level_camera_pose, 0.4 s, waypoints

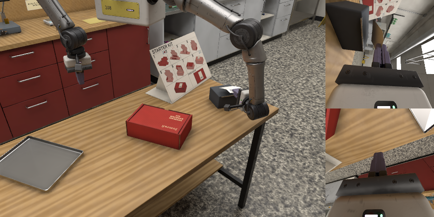R -336 484 987, -2 100 0, -88 -2 -48, 0. L 353 618 1130, -28 0 96, 0 -100 0, 0. Base. Camera 740, 0 53 85, 100 0 0
R416621497498600500412498452000 L588654532472500596500400500000 B500500500

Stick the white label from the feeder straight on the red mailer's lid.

L589653532472500596501400500000
